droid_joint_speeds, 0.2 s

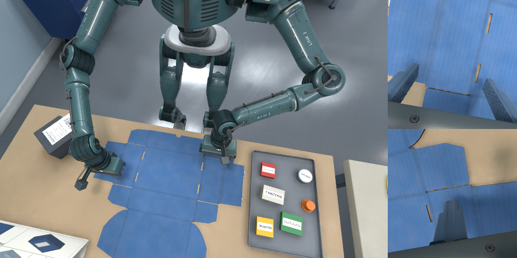R joints 57 24 -60 60 61 -74 28, 603 -171 37, 17 17 -97, 2 -98 -17, 0. L joints 64 41 -90 103 48 -70 69, 486 166 39, 34 1 -94, 0 -100 -1, 96. Torso joints 417. Base. Camera 688 119 757, -41 -7 -91, -18 98 1

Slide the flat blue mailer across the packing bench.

[-0.08, -0.09, -0.02, -0.17, -0.04, 0.15, -0.07, 0.99, -0.12, -0.03, -0.06, -0.15, -0.11, 0.17, -0.04, 0.13, 0.000, 0.000, 0.000, 0.00]
